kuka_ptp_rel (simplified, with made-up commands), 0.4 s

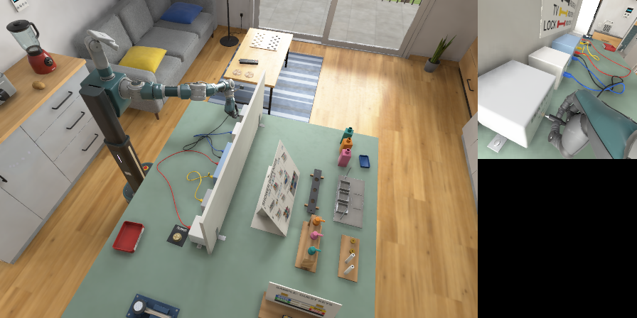R joints 83 73 -113 62 -105 96 -2, 350 -673 879, 2 -40 -92, -100 -2 -1, 1, tips 20 35 106, 19 57 107, 7 45 63, -10 43 55, -22 42 50. Torso joints 717. Base. Camera -1009 -1110 2289, 57 18 -80, 29 -96 -1

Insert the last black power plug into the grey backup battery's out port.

PTP_REL {A1 -0.18, A2 -0.15, A3 0.06, A4 -1.50, A5 -0.06, A6 -0.44, A7 -1.27}
GRIP(0.0)
